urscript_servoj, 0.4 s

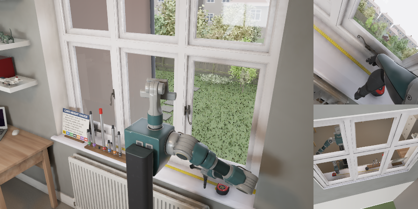R joints 32 56 -77 111 0 -47 79, 464 -152 78, 13 6 -99, 98 12 13, 96, tips 15 -12 123, 21 106 124, 4 106 125, -13 107 122, -28 104 102. Torso joints 870. Base. Camera -940 -613 1233, 79 48 -39, 51 -86 -1
servoj([0.5638, 0.9755, -1.3411, 1.9367, -0.0052, -0.8262, 1.3856])
rq_move(0)
set_thumb([0.015, -0.012, 0.123])
set_index([0.021, 0.106, 0.124])
set_middle([0.004, 0.106, 0.125])
set_ring([-0.013, 0.107, 0.122])
set_little([-0.028, 0.104, 0.102])
set_torso([0.870])
set_base([0.000, 0.000, 0.0000])

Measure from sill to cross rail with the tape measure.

servoj([0.7418, 1.0724, -1.5079, 1.8626, 0.0202, -0.7854, 1.5264])
set_base([0.000, 0.000, -0.0001])
